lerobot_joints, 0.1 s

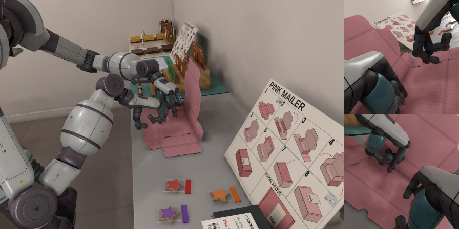R joints 28 19 -36 131 -1 -91 34, 542 -23 36, 10 3 -99, 99 12 10, 26, tips 24 26 133, 25 91 135, 8 55 93. L joints 52 49 -51 112 64 -37 -9, 646 72 35, 19 -30 -94, -55 76 -35, 0, tips 29 -54 100, 26 -60 154, 9 -54 93. Torso joints 512. Base. Camera 518 -1003 571, 10 89 -45, 99 -15 -9
{"right_j1.pos": 28.5, "right_j2.pos": 18.7, "right_j3.pos": -35.6, "right_j4.pos": 131.2, "right_j5.pos": -1.3, "right_j6.pos": -90.9, "right_j7.pos": 34.3, "right_grip.pos": 22, "right_thumb_x.pos": 23.8, "right_thumb_y.pos": 26.1, "right_thumb_z.pos": 133.3, "right_index_x.pos": 24.8, "right_index_y.pos": 90.6, "right_index_z.pos": 134.9, "right_middle_x.pos": 8.4, "right_middle_y.pos": 54.7, "right_middle_z.pos": 92.9, "left_j1.pos": 51.6, "left_j2.pos": 48.9, "left_j3.pos": -51.2, "left_j4.pos": 112.0, "left_j5.pos": 63.9, "left_j6.pos": -36.7, "left_j7.pos": -8.6, "left_grip.pos": 0, "left_thumb_x.pos": 29.3, "left_thumb_y.pos": -54.5, "left_thumb_z.pos": 99.9, "left_index_x.pos": 26.2, "left_index_y.pos": -60.0, "left_index_z.pos": 153.7, "left_middle_x.pos": 8.9, "left_middle_y.pos": -54.5, "left_middle_z.pos": 93.0, "t1.pos": 511.5, "forward.pos": 0.0, "left.pos": 0.0, "turn_left.pos": 0.0}

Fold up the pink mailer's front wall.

{"right_j1.pos": 27.4, "right_j2.pos": 13.7, "right_j3.pos": -40.3, "right_j4.pos": 129.4, "right_j5.pos": -11.3, "right_j6.pos": -94.2, "right_j7.pos": 38.6, "right_grip.pos": 22, "right_thumb_x.pos": 24.1, "right_thumb_y.pos": 25.8, "right_thumb_z.pos": 133.3, "right_index_x.pos": 24.7, "right_index_y.pos": 91.2, "right_index_z.pos": 135.1, "right_middle_x.pos": 8.4, "right_middle_y.pos": 54.7, "right_middle_z.pos": 92.9, "left_j1.pos": 57.5, "left_j2.pos": 48.3, "left_j3.pos": -54.7, "left_j4.pos": 105.8, "left_j5.pos": 81.2, "left_j6.pos": -40.4, "left_j7.pos": -25.2, "left_grip.pos": 0, "left_thumb_x.pos": 29.3, "left_thumb_y.pos": -54.7, "left_thumb_z.pos": 99.8, "left_index_x.pos": 26.2, "left_index_y.pos": -60.0, "left_index_z.pos": 153.8, "left_middle_x.pos": 8.9, "left_middle_y.pos": -54.4, "left_middle_z.pos": 93.0, "t1.pos": 511.4, "forward.pos": 0.0, "left.pos": 0.0, "turn_left.pos": 0.0}
